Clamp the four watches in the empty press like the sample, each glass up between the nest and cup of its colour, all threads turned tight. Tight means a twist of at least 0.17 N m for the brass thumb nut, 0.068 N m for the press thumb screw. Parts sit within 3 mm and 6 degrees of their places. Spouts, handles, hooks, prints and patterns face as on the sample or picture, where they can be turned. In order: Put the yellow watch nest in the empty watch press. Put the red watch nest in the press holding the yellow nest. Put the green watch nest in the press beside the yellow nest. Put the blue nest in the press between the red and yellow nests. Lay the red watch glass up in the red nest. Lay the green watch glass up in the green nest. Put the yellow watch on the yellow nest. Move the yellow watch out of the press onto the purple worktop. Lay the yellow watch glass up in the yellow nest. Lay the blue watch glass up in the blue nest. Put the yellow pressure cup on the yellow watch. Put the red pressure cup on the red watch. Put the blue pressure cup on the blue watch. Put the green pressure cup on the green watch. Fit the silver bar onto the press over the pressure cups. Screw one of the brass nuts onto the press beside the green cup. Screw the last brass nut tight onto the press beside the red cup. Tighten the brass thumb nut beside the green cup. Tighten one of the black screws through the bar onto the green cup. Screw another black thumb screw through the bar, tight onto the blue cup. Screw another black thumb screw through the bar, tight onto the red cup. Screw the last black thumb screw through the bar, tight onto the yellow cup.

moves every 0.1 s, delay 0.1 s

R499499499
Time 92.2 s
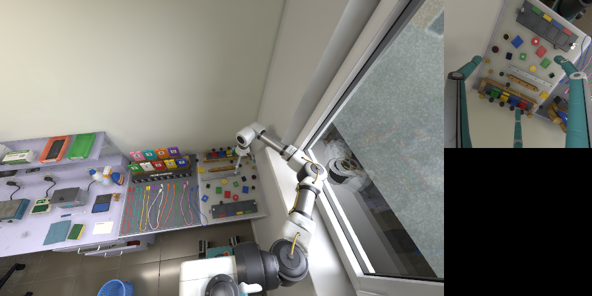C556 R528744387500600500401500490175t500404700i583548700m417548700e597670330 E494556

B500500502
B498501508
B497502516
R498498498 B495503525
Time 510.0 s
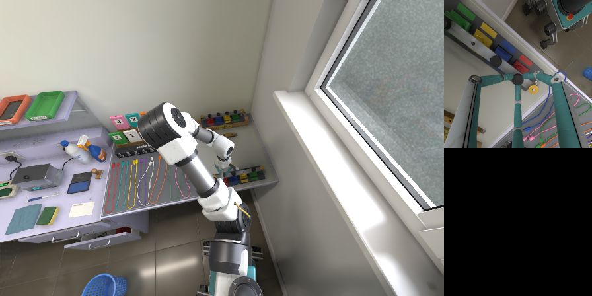C556 R501728357500600500406500465022t500482699i515508699m485508699e462582323 E416556

R501502499
hold
hold
hold
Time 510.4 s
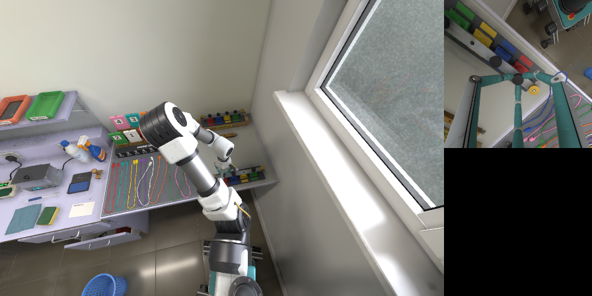C556 R501729357500600500406500465022t500482699i516508700m486509699e462582323 E416556

hold
Ri489494496m509494497
hold
hold
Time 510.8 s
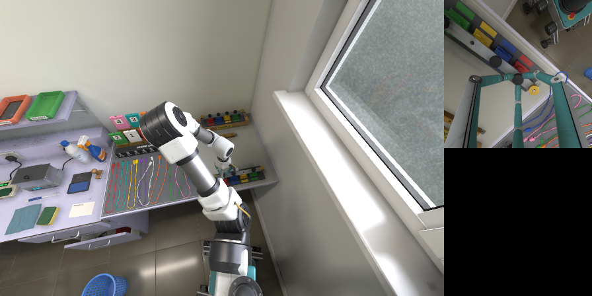C556 R501729357500600500407500465022t500482699i516508699m486509699e462582323 E416556

R501500499t500511497i487492495m512493496
R501502499m513492495
R501503499i486492495
R500503499
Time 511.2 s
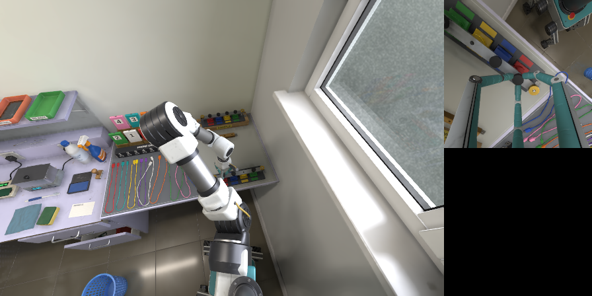C556 R501729357500600500407500465021t500483699i515508699m486508699e463582324 E416556

R500502499
R500501499
R500500499500508500500
R500500499500520500500
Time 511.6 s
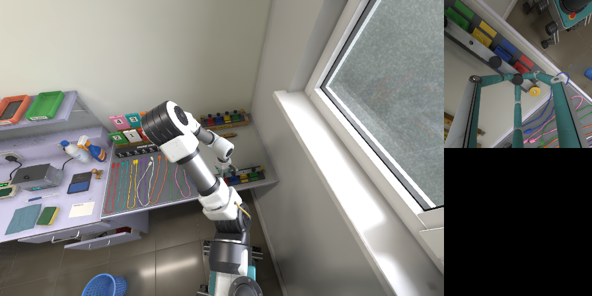C556 R501730357500600500406500465021t500482699i515508699m486508699e462583325 E416556

R501500499500538500500
R501500499500556500500
R501500500500570501500e463531501
R501500500500578501500e463533501
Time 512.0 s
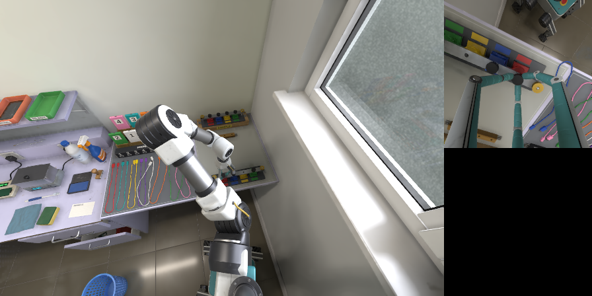C556 R501730357500600500400500505021t500482699i515508699m485508699e453589324 E416556

R501500500500581501500t500511496i488491495
R501500500500582500500e469534501
R501500499500582500500
R501500499500582500500
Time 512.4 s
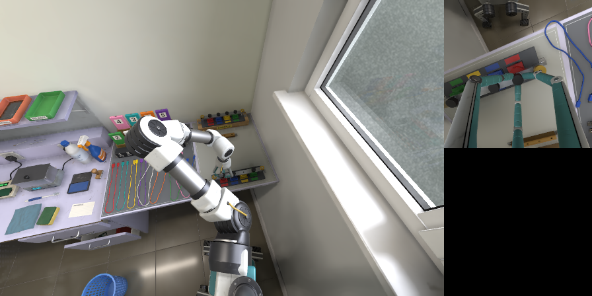C556 R501730358500600500438500579021t500482699i515508699m486508699e443598323 E416556

R502500499501583501500e477531501
R502500499501583501500
R502500499501583501500e482526501
R501499499500582500500
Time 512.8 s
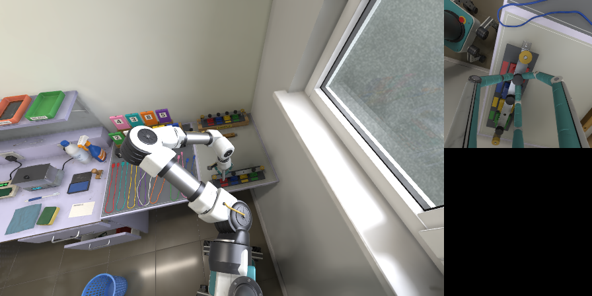C556 R501730358500600500522500598021t500482699i515508699m486508699e436607322 E416556

R501500498500582500500e486524500
R501500498500582500500
R501500498500582501500
R501499498500582501500
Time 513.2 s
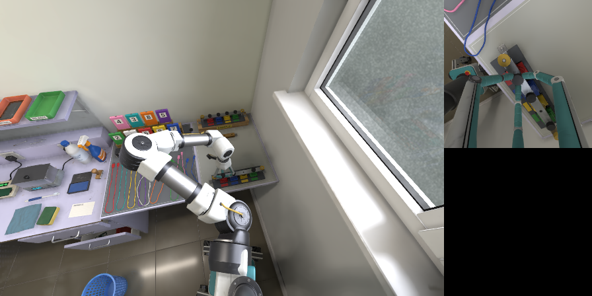C556 R501731357500600500589500545021t500483699i516508699m486509699e432614322 E416556

R501499498500582500500i486492495m511491496e491520500
R500500498500582500500
R500500498500582500500
R500500498500582500500e492517499
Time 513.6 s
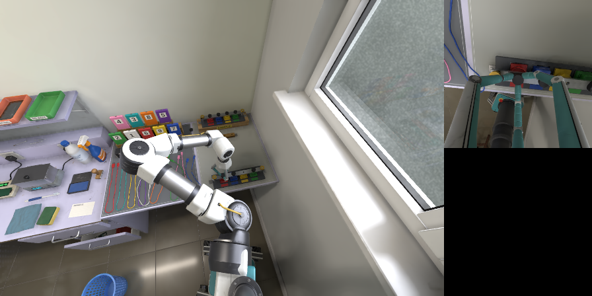C556 R501731357500600500592500460021t500482699i516508699m486508699e429620321 E416556

R500499499500582500500
R500499499501582500500
R500499499501582500500e494514499
R500500499501582501500
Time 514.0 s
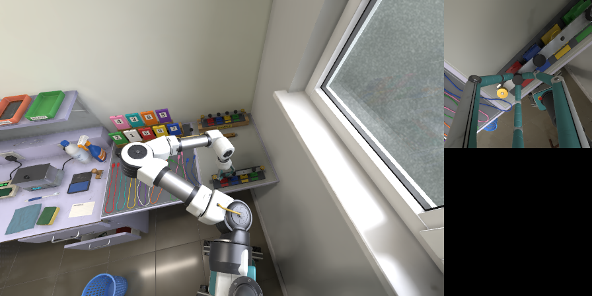C556 R501730357500600500528500404021t500482699i516508699m486508699e427624320 E416556

R500500499500574501500
R500500499500563501500
R500499499500544500500
R500499499500526500500
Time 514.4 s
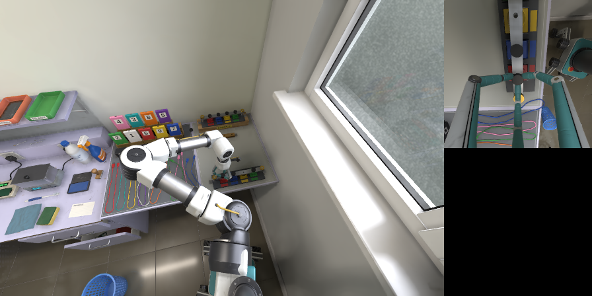C556 R501731357500600500452500412021t500482699i515508699m486508699e425628320 E416556

hold
hold
hold
hold
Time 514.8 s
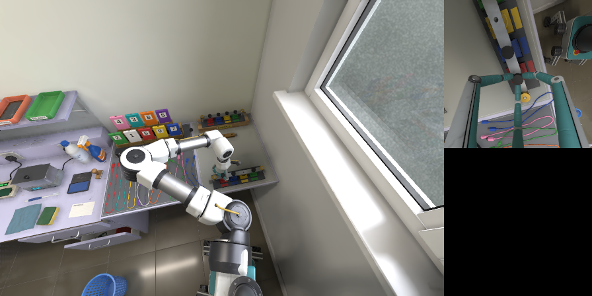C556 R501731357500600500439500421021t500482699i516508699m486508699e425628319 E416556

Rt500511497i487493495m511493496
R501499499500499500500t500505499i494497498m505497498
R501499499500496500500t500499500i500500501m499500500
R501499499500485500500i501500500
R502499499500471500500t500499500i501501500m499501500
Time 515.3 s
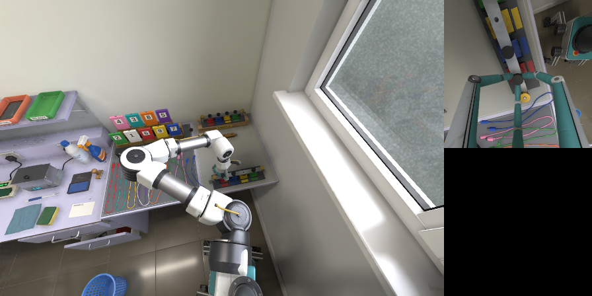C556 R501731357500600500443500418024t500480699i517508700m485508699e425628320 E416556

R502499499500452500500t500498500i502501500m498501500e505492505
R502499499500436500500t500497500i503501500m498502500
R501499499500425500500t500498500m498502500
R501498499500420500500i502501500m497502500
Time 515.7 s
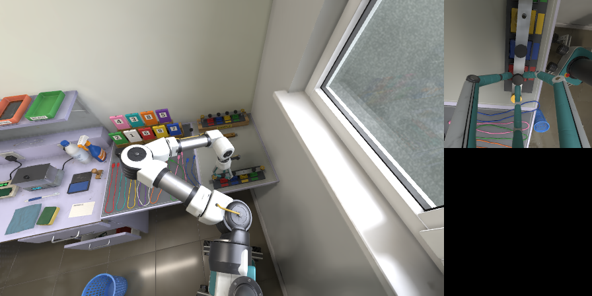C556 R501731357500600500498500400030t500478699i519510700m482510699e427625320 E416556

R501498499500417500500i501502500e505487502
R501499499500417500500t500499500m498501500
R501499499500417500500m499501500
R501499499500417500500e508484503
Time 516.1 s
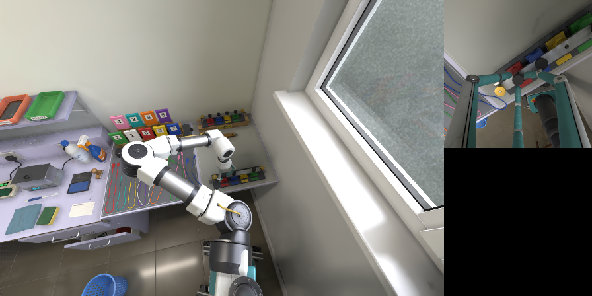C556 R501731357500600500576500435034t500477699i520511700m480511699e429621321 E416556

R501499499500417500500
R501499499500417500500
R501499499500417500500e511482504
R500499499500417500500
